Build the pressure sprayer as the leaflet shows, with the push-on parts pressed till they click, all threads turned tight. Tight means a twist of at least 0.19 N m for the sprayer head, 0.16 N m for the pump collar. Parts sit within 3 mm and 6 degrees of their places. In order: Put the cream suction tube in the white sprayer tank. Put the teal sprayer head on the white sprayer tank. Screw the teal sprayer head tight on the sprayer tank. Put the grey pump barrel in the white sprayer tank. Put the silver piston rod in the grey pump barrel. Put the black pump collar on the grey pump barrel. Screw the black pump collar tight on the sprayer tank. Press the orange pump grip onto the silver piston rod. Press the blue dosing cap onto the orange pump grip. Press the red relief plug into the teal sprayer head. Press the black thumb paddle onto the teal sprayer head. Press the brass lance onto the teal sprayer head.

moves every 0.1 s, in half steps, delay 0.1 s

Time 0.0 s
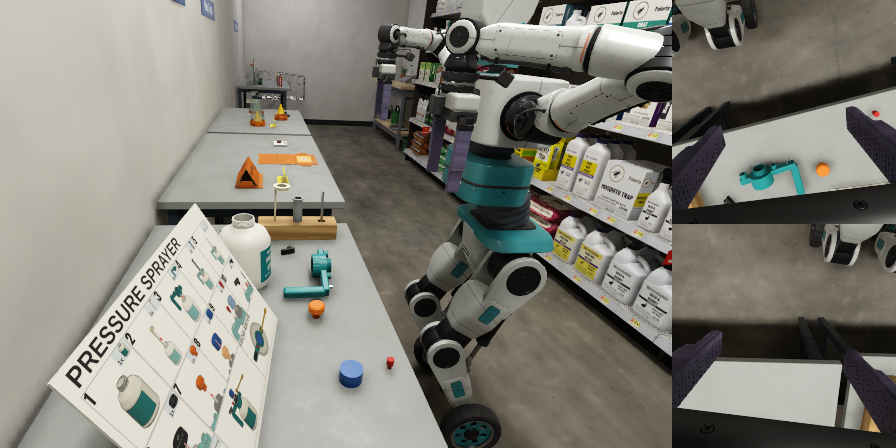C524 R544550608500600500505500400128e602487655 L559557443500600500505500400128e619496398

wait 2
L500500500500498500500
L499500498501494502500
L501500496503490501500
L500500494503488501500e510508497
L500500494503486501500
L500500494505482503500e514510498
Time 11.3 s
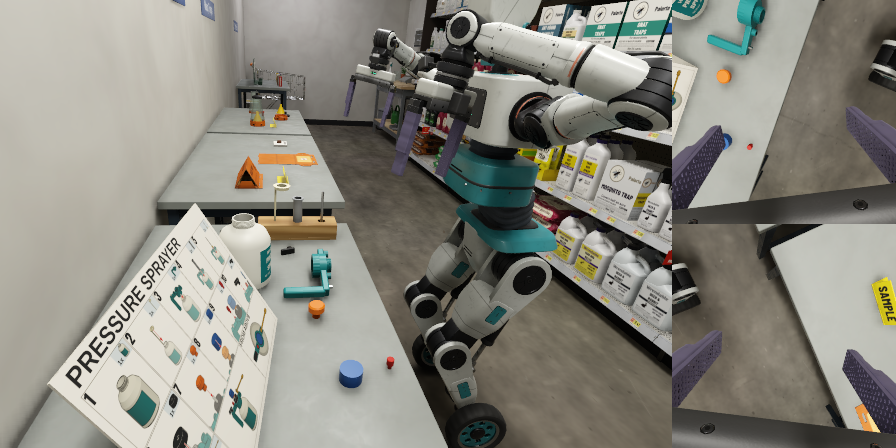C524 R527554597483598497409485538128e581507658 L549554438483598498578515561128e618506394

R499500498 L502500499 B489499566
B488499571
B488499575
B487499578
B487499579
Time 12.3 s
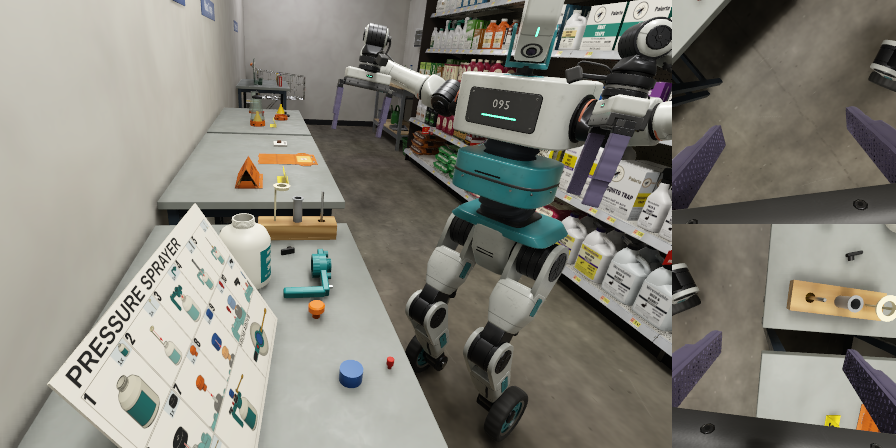C524 R520554537487599489403485482128e530507615 L624554415487598489532515593128e709507418

B491500552
B493499543
L498500501 B495499534
R498500501 B496500524
L498500501 B498500512
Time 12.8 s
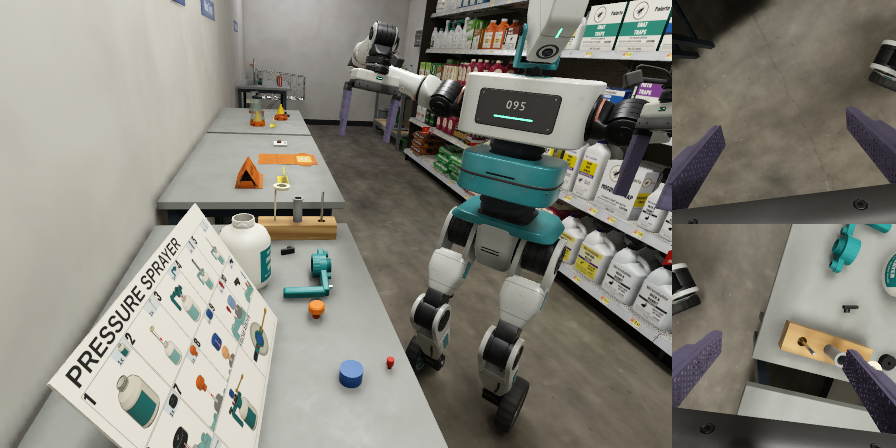C524 R524554520489599487407485467128e523507601 L646554417489598487517515597128e727507430

R499500503 L498500501 B502500504
R499500503500502500500 B511500502
B522500505
B533500508
B543501511
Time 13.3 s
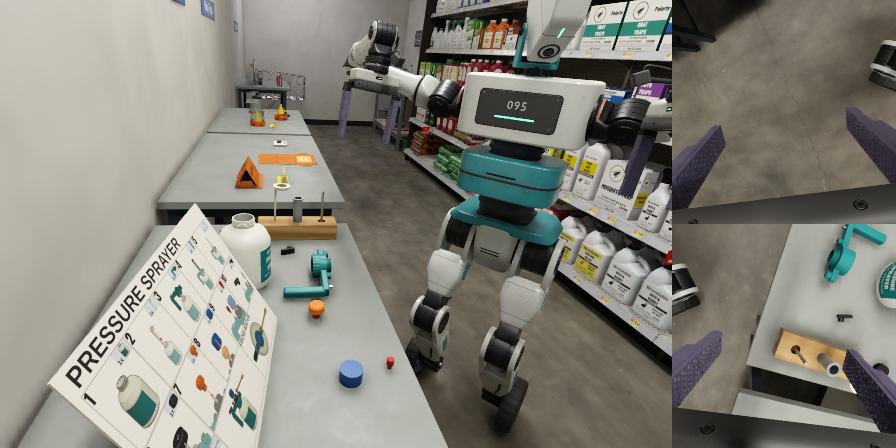C524 R522554514489598486408485465128e518507595 L647554414489598486514515598128e727506429

R497502499 B552501513
B558501514
B563501515
B565501516
B566501516
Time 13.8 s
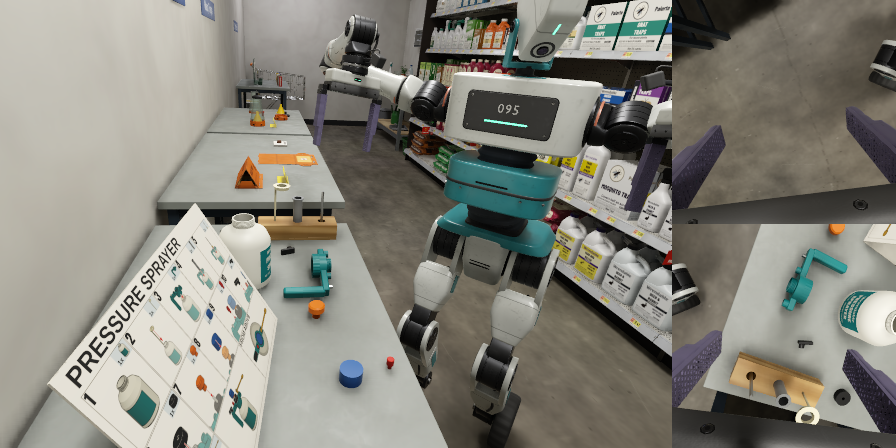C524 R506554485490598486409485460128e499507566 L636554392490598486509515598128e715506411

B564501516
B561501515
B555500514
B547500512
B538500509
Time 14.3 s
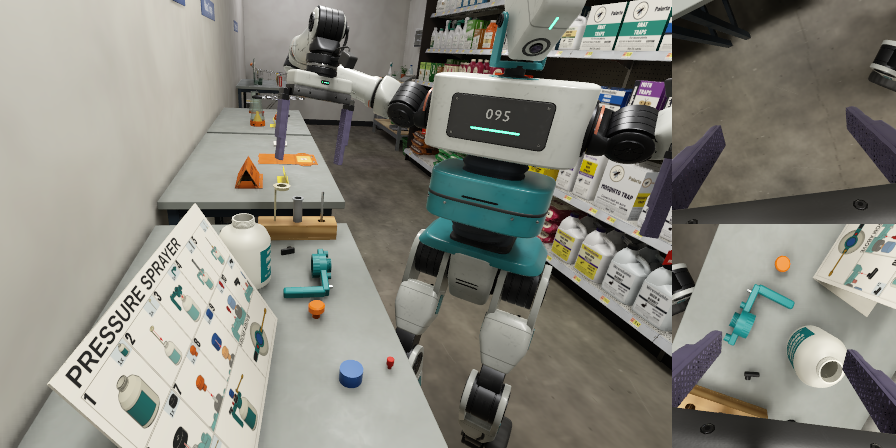C524 R488554450491599486412485455128e476507530 L623554364491599486503515599128e701506388

B528501507
B518500504
hold
B501500494
B501500484
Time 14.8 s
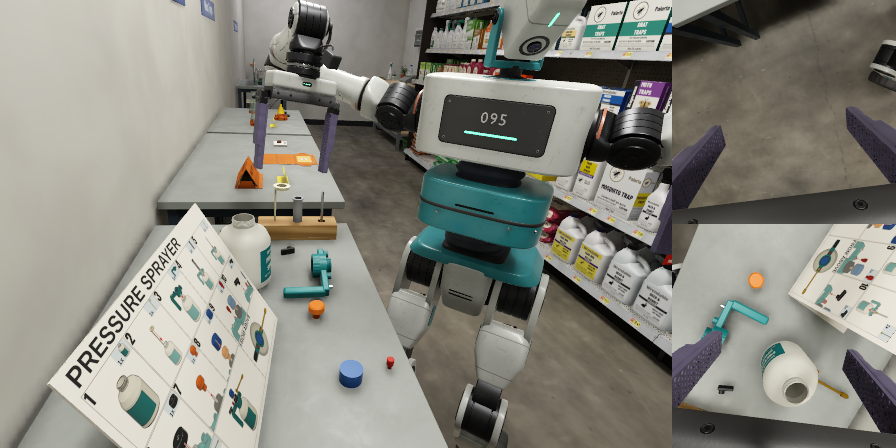C524 R482554435491599486413485453128e468507516 L619554353491599485501515599128e696506379

B503500472
R497502499 L497500497 B505500462
B506500452
R501500502 L498500501 B507500444
B508500437
